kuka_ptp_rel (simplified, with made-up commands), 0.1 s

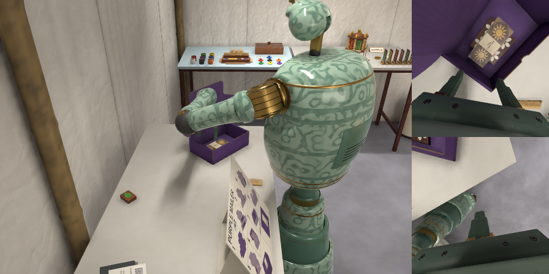R joints 65 60 -80 129 103 -105 71, 336 -238 183, 0 1 -100, 50 -87 -1, 0. L joints 65 29 -78 90 93 -99 29, 484 129 130, 7 -5 -100, -87 -50 -4, 73. Torso joints 418. Base. Camera -644 1022 982, 68 -53 -51, -63 -78 -3

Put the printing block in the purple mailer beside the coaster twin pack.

R: PTP_REL {A1 0.04, A2 -0.07, A3 -0.03, A4 0.04, A5 0.02, A6 -0.08, A7 0.14}
L: PTP_REL {A1 -1.41, A2 4.41, A3 1.05, A4 2.99, A5 -1.71, A6 2.62, A7 5.22}
